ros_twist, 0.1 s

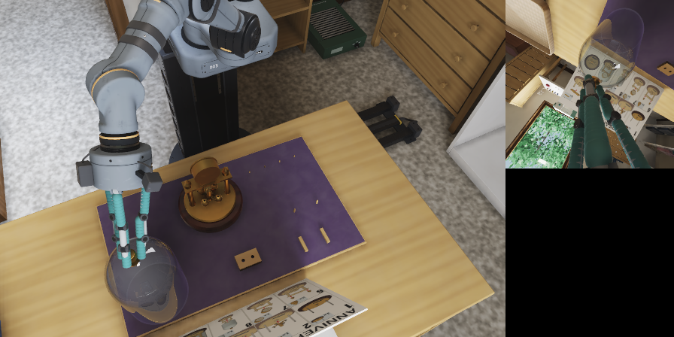R 657 -376 254, 58 -27 -77, -70 32 -64, 25. Base. Camera 1005 -293 975, -49 23 -84, 41 91 0

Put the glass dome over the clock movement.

twist: {linear: {x: -0.005, y: 0.000, z: 0.179}, angular: {x: 0.04, y: 0.08, z: -0.16}}
gripper: {position: 0.000}
cmd_vel: {linear: {x: 0.000, y: 0.000}, angular: {z: 0.00}}
